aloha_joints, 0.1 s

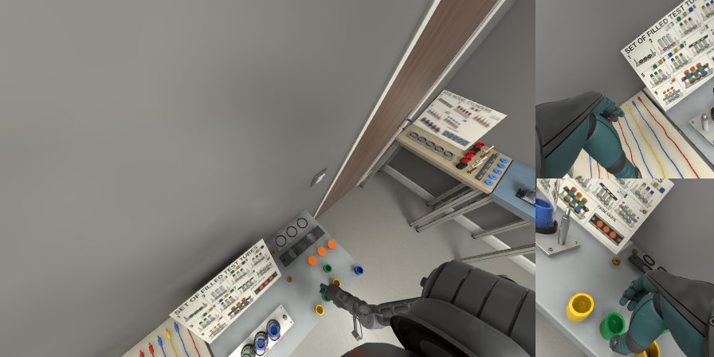R joints -38 43 -47 85 -85 -32 125, 51 -278 53, 0 0 -100, 98 18 0, 49, tips 15 15 124, 24 79 126, 6 79 125, -10 40 66. L joints -14 87 -87 124 -62 -56 134, 82 367 243, 0 0 -100, -100 2 0, 96, tips 15 12 123, 21 -106 124, 4 -106 125, -13 -107 122. Torso joints 705. Base. Camera 217 -43 1057, 45 -34 -83, -60 -80 0
[-0.236, 1.526, -1.513, 2.168, -1.076, -0.982, 2.338, 1.00, 0.015, 0.012, 0.123, 0.021, -0.106, 0.124, 0.004, -0.106, 0.125, -0.013, -0.107, 0.122, -0.664, 0.753, -0.827, 1.480, -1.489, -0.564, 2.190, 0.51, 0.015, 0.015, 0.124, 0.024, 0.079, 0.126, 0.006, 0.079, 0.125, -0.010, 0.040, 0.066, 0.705, 0.000, 0.000, 0.000]

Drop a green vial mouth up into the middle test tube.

[-0.236, 1.526, -1.513, 2.169, -1.076, -0.982, 2.338, 1.00, 0.015, 0.012, 0.123, 0.021, -0.106, 0.124, 0.004, -0.106, 0.125, -0.013, -0.107, 0.122, -0.628, 0.720, -0.846, 1.411, -1.533, -0.558, 2.239, 0.51, 0.015, 0.015, 0.124, 0.024, 0.079, 0.126, 0.006, 0.079, 0.125, -0.010, 0.040, 0.065, 0.705, 0.000, 0.000, 0.000]
